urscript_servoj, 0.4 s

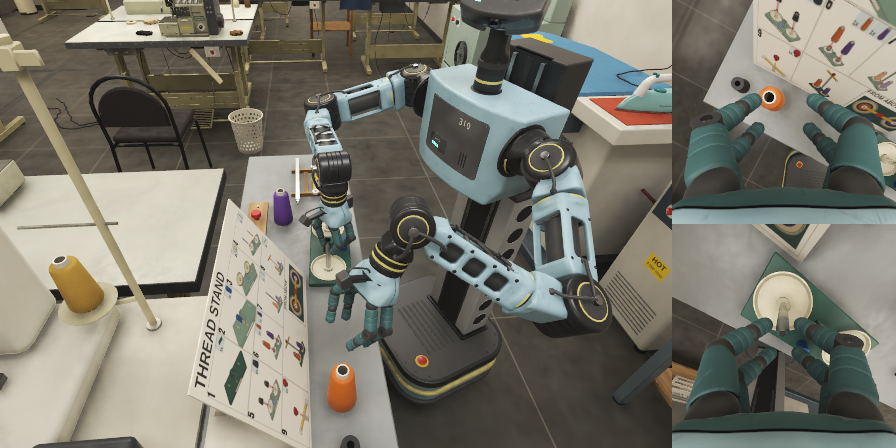R joints 79 15 -83 93 80 -95 153, 438 10 99, -1 1 -100, 23 -97 -1, 21, tips 19 -19 131, 19 18 131, -19 17 130, -19 -16 131. L joints 47 53 -31 112 53 -99 133, 542 301 191, 47 6 -88, 13 -99 0, 46, tips 19 31 131, 19 -31 131, -19 -31 131, -19 31 131. Torso joints 621. Base. Camera 725 631 754, -32 -68 -66, -91 42 1
servoj([1.3736, 0.2631, -1.4410, 1.6153, 1.3878, -1.6497, 2.6721]) # right
rq_move(207) # right
set_thumb([0.019, -0.019, 0.131]) # right
set_index([0.019, 0.018, 0.131]) # right
set_middle([-0.019, 0.017, 0.130]) # right
set_ring([-0.019, -0.016, 0.131]) # right
servoj([0.8290, 0.9311, -0.5434, 1.9557, 0.9183, -1.7193, 2.3136]) # left
rq_move(150) # left
set_thumb([0.019, 0.031, 0.131]) # left
set_index([0.019, -0.031, 0.131]) # left
set_middle([-0.019, -0.031, 0.131]) # left
set_ring([-0.019, 0.031, 0.131]) # left
set_torso([0.621])
set_base([0.000, 0.000, 0.0000])

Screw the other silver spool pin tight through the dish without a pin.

servoj([1.3942, 0.2856, -1.4663, 1.6009, 1.4088, -1.6319, 1.9245]) # right
rq_move(210) # right
set_thumb([0.019, -0.018, 0.131]) # right
set_middle([-0.019, 0.018, 0.131]) # right
set_ring([-0.019, -0.018, 0.131]) # right
servoj([0.8230, 0.9328, -0.5442, 1.9570, 0.9159, -1.7135, 2.3145]) # left
set_torso([0.624])
set_base([0.000, 0.000, 0.0001])
